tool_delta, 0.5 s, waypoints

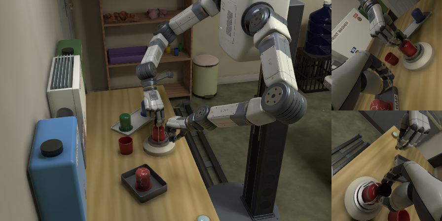R -48 854 1360, 0 100 2, 31 2 -95, 25, tips 15 26 124, 24 66 125, 7 66 125, -9 41 58, -21 41 52. L 14 840 1206, -30 95 10, 67 29 -69, 0, tips 15 -41 124, 24 -50 125, 7 -50 125, -10 -41 60, -21 -41 54. Base. Camera 1754, -1 51 86, 100 2 0

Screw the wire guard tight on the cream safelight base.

R500501501500501610485t502516496i499492498m500492497r499501499l500500500 L500500500t500497499i499502499m500502499r499500500l501500500 B500500500
